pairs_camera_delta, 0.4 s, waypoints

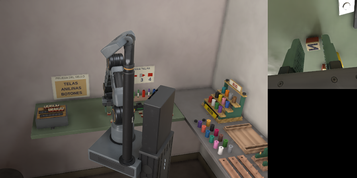R -184 153 1962, -3 89 46, 99 -4 15, 34. Base. Camera 1095, 3 -88 -47

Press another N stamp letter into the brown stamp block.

position x=-1 y=+15 z=+10 rotation rx=+0.1 ry=+0.4 rz=+0.1 grip=-34 | base forward=+0 left=+0 turn_left=+0.0
